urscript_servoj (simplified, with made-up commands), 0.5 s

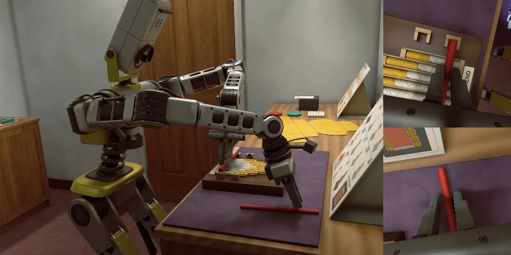R joints 100 20 -116 64 -83 58 36, 631 -135 42, 34 5 -94, 14 -99 0, 21. L joints 105 32 -107 113 -77 56 -10, 383 13 77, 1 -37 -93, -100 -5 1, 11. Torso joints 363. Base. Camera 774 -1024 457, -42 88 -23, 90 42 -6
right: servoj([1.7484, 0.3518, -2.0232, 1.1236, -1.4526, 1.0066, 0.6329])
right: rq_move(207)
left: servoj([1.8385, 0.5528, -1.8616, 1.9747, -1.3412, 0.9764, -0.1809])
left: rq_move(228)
set_torso([0.363])
set_base([0.000, 0.000, 0.0000])

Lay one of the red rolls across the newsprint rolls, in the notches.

right: servoj([1.7163, 0.3422, -2.0318, 1.1109, -1.4697, 0.9784, 0.6404])
left: servoj([1.8357, 0.5283, -1.8758, 1.9641, -1.3573, 0.9871, -0.1653])
left: rq_move(233)
set_base([0.000, 0.000, -0.0002])
